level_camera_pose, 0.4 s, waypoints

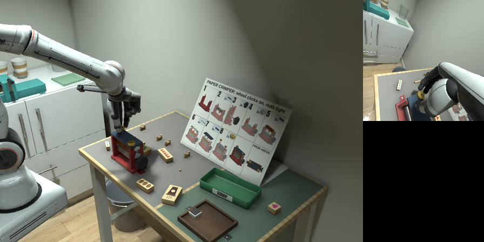R -240 691 1262, 0 100 0, 13 0 99, 30, tips 21 38 178, 34 89 179, 9 90 178, -14 57 94, -31 55 85. Base. Camera 831, 0 47 88, 100 0 0
R440673565500600500513500599030t500500500i500500500m500500500r500500500l500500500 B500500500

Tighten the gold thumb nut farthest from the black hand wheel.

R440673565500600500511500599004t501521495i499488497m500491497r500500498l501501498
